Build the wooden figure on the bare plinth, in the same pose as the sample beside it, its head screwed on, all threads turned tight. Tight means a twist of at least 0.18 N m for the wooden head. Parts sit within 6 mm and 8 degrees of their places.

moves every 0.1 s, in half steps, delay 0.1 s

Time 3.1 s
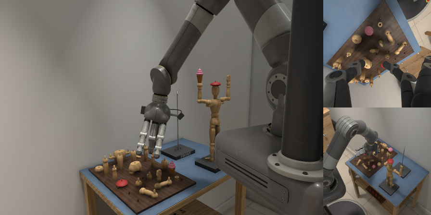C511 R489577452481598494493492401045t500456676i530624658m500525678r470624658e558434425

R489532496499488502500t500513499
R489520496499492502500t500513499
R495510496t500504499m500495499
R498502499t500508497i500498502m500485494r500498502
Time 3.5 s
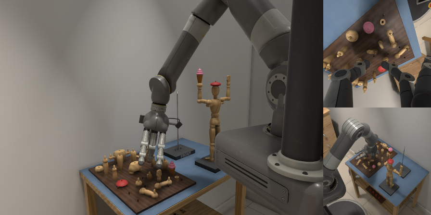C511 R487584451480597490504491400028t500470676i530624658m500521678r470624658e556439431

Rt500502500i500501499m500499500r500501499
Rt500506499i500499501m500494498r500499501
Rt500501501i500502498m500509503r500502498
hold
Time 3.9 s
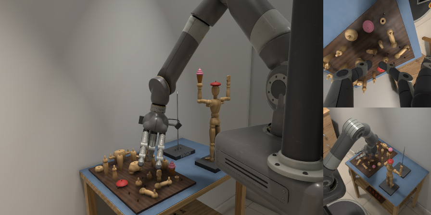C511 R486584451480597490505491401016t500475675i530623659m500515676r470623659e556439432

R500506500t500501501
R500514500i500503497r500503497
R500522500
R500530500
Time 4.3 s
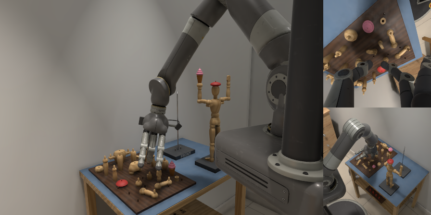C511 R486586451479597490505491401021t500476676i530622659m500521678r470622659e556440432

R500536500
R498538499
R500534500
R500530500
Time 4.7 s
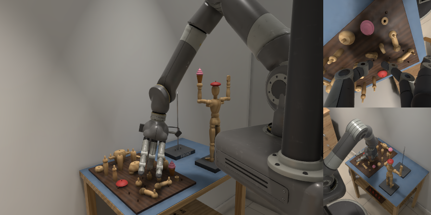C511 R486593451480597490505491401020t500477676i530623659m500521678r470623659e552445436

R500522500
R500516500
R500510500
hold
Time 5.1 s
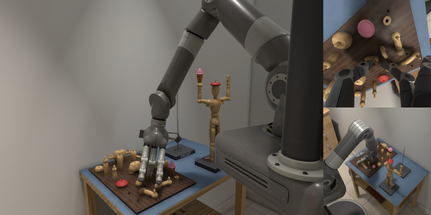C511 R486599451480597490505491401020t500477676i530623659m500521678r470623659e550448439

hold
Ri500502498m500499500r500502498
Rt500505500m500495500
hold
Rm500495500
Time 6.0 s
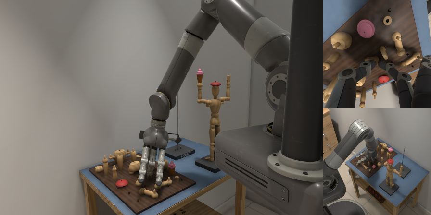C511 R486599451479597490505491401006t500484676i530622660m500513678r470622660e550448439

Rt500501500m500499500
Rt500504498i500502498m500493497r500502498
Rt500507496i500498502m500488494r500498502
Rt500509496i500494505m500485493r500494505
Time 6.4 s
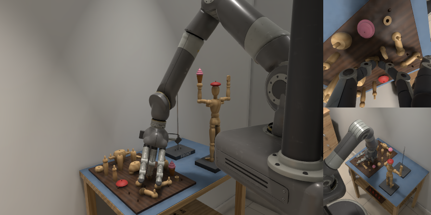C511 R486599451479597490505491400003t500485676i530621660m500512678r470621660e550448439

Ri500492507r500492507
Rt500509497i500491507r500491507
Ri500493505r500493505
Ri500495503r500495503
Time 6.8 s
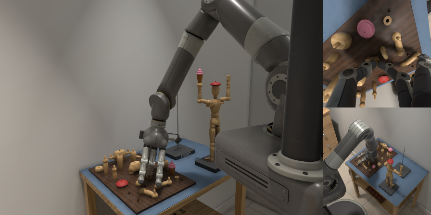C511 R486599451479597490505491401001t500486675i530612667m500511678r470612667e550448439

hold
Ri500496502r500496502
R500490500500502500500i500494503r500494503
R500474500500504500500i500493504r500493504
R503456497500512500500i500493504r500493504e508466467
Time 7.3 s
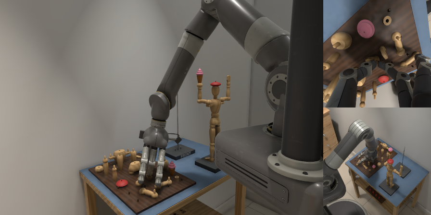C511 R486598451479597490504491400001t500486676i530606671m500511678r470606671e550448438

R505446493500524500500i500494503r500494503e507454453
R504442489500532500500
R506442485500534500500
R510444484498536499500i500497501r500497501
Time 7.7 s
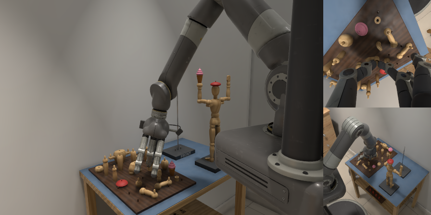C511 R487587449478597494488491401001t500486676i530598675m500511678r470598675e552438429

R510448484498538499500
R508452484501538498500
R507454486501536498500
R510456484500536500500
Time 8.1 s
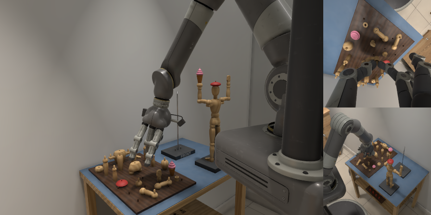C511 R489576446477597501460491409001t500486676i530595676m500511678r470595676e554429415

R511460487500538500500
R511462487500538500500
R511462487498536499500
R513462488498536499500
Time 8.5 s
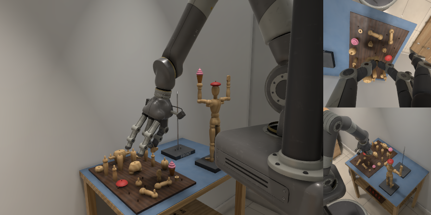C511 R491567443478597507436491424001t500486676i530595676m500511678r470595676e557423402

R515462488501536498500
R515464488501536498500
R514466490500538500500
R517468495500538500500
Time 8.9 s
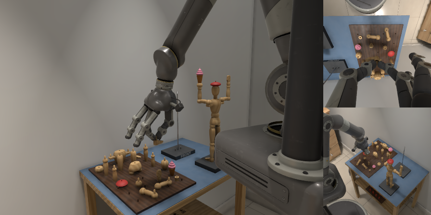C511 R494558440481597513417492444001t500486676i530595676m500511678r470595676e560419391

R520470497500536500500
R522472498500536500500
R525474503501538498500
R527478508499538497500
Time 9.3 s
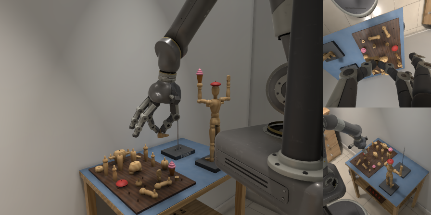C511 R498552440485597518405491470001t500486676i530595676m500511678r470595676e565417383

R527484512498538499500
R529490515500538500500
R530494517501536498500
R529498519501536498500
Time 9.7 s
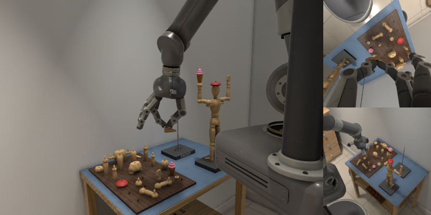C511 R505548442491597521400491499001t500486676i530595676m500511678r470595676e569416380

R527504520500538500500
R527508520500538500500
R527512520500536500500
R524514522500536500500
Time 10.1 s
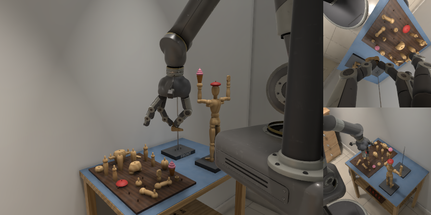C511 R511548447498597522404491527001t500486676i530595676m500511678r470595676e568416381

R524516522501536498500
R522518521501538498500
R521522518500538500500
R520522520500536500500
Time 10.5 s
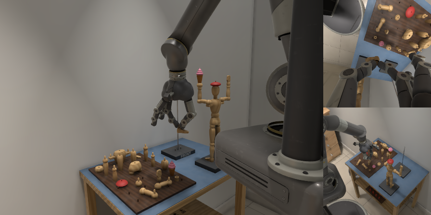C511 R516552451504598522416492553001t500486676i530595676m500511678r470595676e565417386

R520524520500536500500
R519526518500536500500
R519528518503536499500
R517530517503538499500
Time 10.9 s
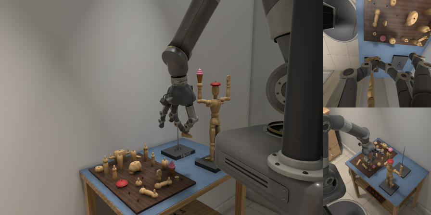C511 R521557455510598519434492575001t500486676i530595676m500511678r470595676e560419391

R515532516500538500500
R514534514500536500500
R515536512500536500500
R513538511500536500500
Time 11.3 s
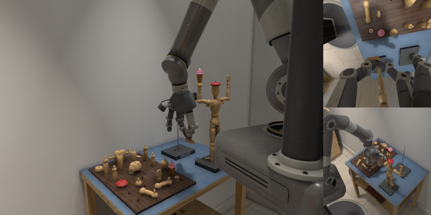C511 R525565459516597516458492590001t500486676i530595676m500511678r470595676e554422398

R512540513502538501500
R510542512502538501500
R508542512500536500500
R508546512500536500500
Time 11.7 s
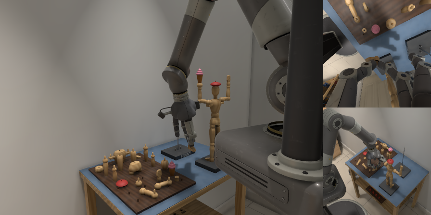C511 R527574461520597511486492599001t500486676i530595676m500511678r470595676e547427405

R507550511500536500500
R505550510502534501500
R505550510502532501500
R500548511499530502500
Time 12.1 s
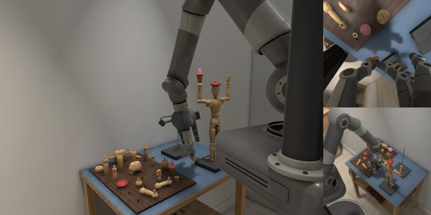C511 R529584464522597505513492599001t500486676i530595676m500511678r470595676e539434413

R498542510499524502500
R498534510502518501500
R499528508502514501500
R498518506500508500500
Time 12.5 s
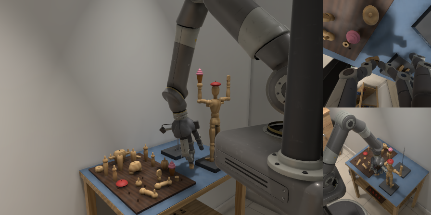C511 R529594466523597501532492594001t500486676i530595676m500511678r470595676e534441420

R499510502500504500500
hold
R500500500
hold
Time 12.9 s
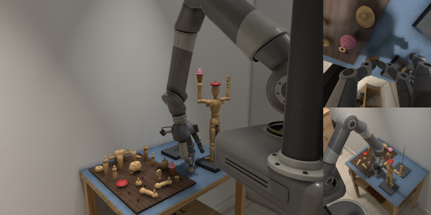C511 R528597467523597500536492593001t500486676i530595676m500511678r470595676e532443422

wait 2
R499502502
R501506503503498499500
R501508503
R500508500
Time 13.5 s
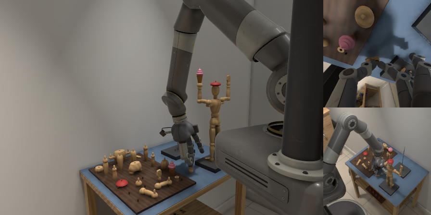C511 R529597467523597501535490593001t500486676i530595676m500511678r470595676e532444422

R500508500
R500508500
R500510500
R500512500
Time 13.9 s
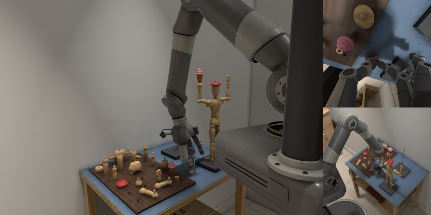C511 R528599467523597501535490593001t500486676i530595676m500511678r470595676e531445423

R500512500
R500510500
hold
R500502500
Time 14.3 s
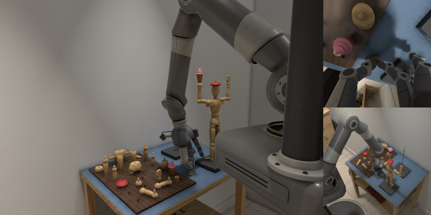C511 R528602467523597501535490593001t500486676i530595676m500511678r470595676e529447424

hold
hold
hold
Rt500505498m500493498
Rt500499500m500499500
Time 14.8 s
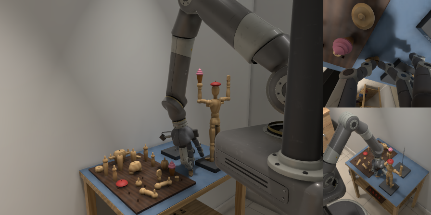C511 R528602467523597501535490593001t500486676i530595676m500511678r470595676e529447424

Rt500498500m500501500
Rt500497500m500502499
Rt500496500m500504499
Rt500492500i500508496m500508500r500508496
Rt500493500i500518490r500518490
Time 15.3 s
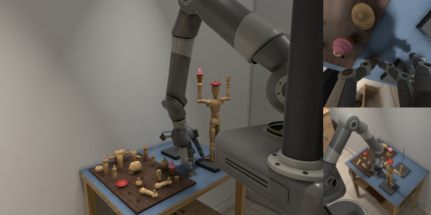C511 R528602467523597501535490593007t500483676i530595676m500514677r470595676e529447424

Rt500495500i500520488r500520488
Ri500518488r500519488
Ri500514490r500514490
R498496499499500497500i500510492r500509493
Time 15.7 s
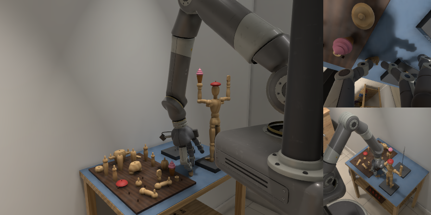C511 R528602467523597501535490593020t500477676i530614665m500521678r470615665e529447424

R492490497498498495500r500505496
R489484496495494490500
R489480496494492483500
R492478499491490478500i500501499
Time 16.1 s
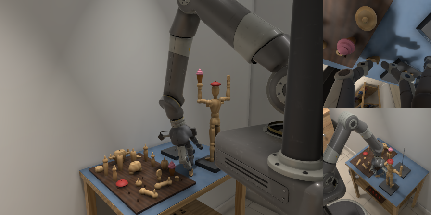C511 R527600467527596500533491594020t500477676i530624658m500521678r470624658e528447422

R493476502491488473500
R495474502491486471500
R497474503491486471500
R499476504493488472500
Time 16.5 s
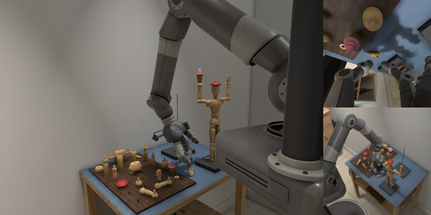C511 R526594467545589497523492597020t500477676i530624657m500521678r470624657e521450419

R500480506494490475500
R499492504496490477500
R501508503497492480500
R502518501497494484500
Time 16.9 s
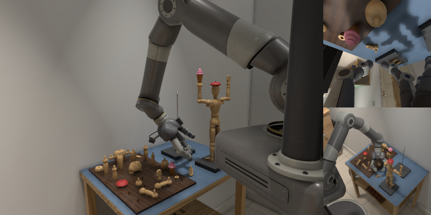C511 R526590468561579498513493599020t500477676i530625657m500521678r470624657e514456417

R504518500498494489500
R506512500498496493500
R504506500500498496500
R502504501
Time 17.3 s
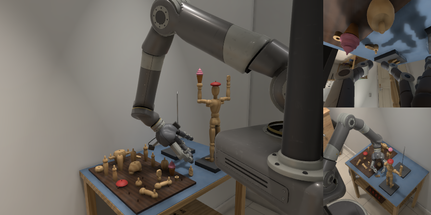C511 R527593468568573499508493599020t500477676i530625657m500521678r470624657e509463418

hold
hold
R501508498
R501516498500498500500
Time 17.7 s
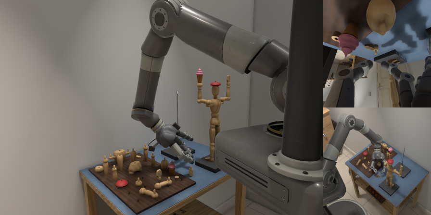C511 R527594468568573500508493599020t500477676i530625657m500521678r470624657e508464418

R501522498
R501526498500498500500
R500526500
R500522500
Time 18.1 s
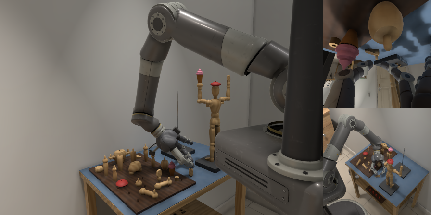C511 R527599467569573500506493600020t500477676i530625657m500521678r470624657e507466418

R500518500
R500512500
R500506500
hold
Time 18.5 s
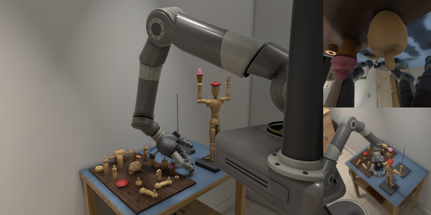C511 R527602467569573500506493600020t500477676i530625657m500521678r470624657e506469419

hold
Rt500504500m500496500
Rt500505500m500495500
Rm500495500
Rt500505500m500495500
Rt500505500m500495500
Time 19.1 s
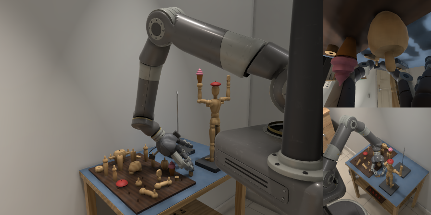C511 R527603467568573500506493600013t500480676i530625657m500517678r470624657e506469419

Rt500505500m500495500
Rt500505500m500495500
Rt500501500m500499500
Rt500503498i500498502m500494497r500499501
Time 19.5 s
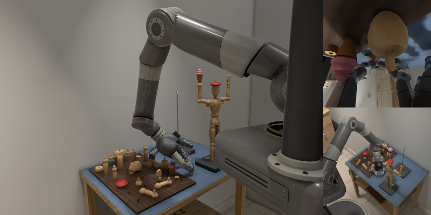C511 R527603467568573500506493600004t500485676i530625657m500513679r470624657e506469419

Rt500506497i500494505m500488495r500496504
Rt500509496i500493506m500485493r500492506
Ri500492506r500492507
Rt500509496i500492506r500492506
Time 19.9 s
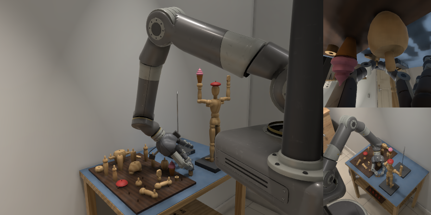C511 R527603467568573500506493600002t500485675i530620661m500511678r470621661e506469419

Ri500492506r500492506
Ri500492505r500492506
R500498500i500492505r500497502
R500482500i500492505
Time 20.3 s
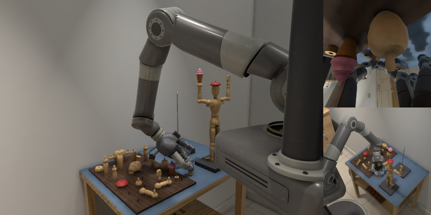C511 R527603467568573500506493600001t500486675i530611667m500511678r470608670e506469419

R498462499i500492505
R490438498i500492505r500499501
R482420498i500492504r500497502
R477404500498494499500
